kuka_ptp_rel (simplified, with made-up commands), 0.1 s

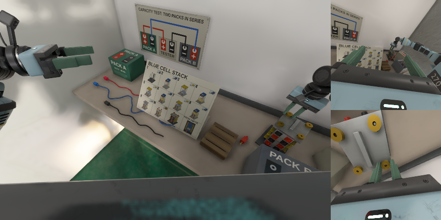R joints 85 64 -88 60 90 -77 49, 477 -591 146, 2 0 -100, 81 59 1, 24. L joints 43 46 -10 113 -66 58 -23, 456 192 455, 32 -94 -7, -92 -33 23, 110. Torso joints 514. Base. Camera 95 -3 636, 66 -2 -76, -4 -100 0

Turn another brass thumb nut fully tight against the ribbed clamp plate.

R: PTP_REL {A1 0.00, A2 0.10, A3 -0.01, A4 0.21, A5 -0.04, A6 -0.01, A7 0.14}
R: GRIP(20.0)
